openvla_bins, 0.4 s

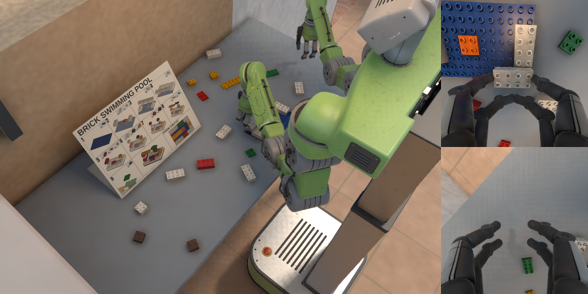R 369 -419 1719, 0 57 82, 18 81 -56, 45, tips 18 -31 147, 18 30 147, -18 31 147, -18 -31 147. L 108 -104 1537, 0 57 82, -56 68 -47, 56, tips 18 33 146, 18 -39 146, -18 -5 139, -18 5 139. Base. Camera 1249, 0 -57 -82

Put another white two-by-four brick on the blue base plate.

128 128 128 128 128 128 91 128 128 128 128 128 128 128 128 128 128 128 128 129 132 133 128 128 128 83 128 128 128 128 128 128 128 128 128 128 128 128 128 128 128
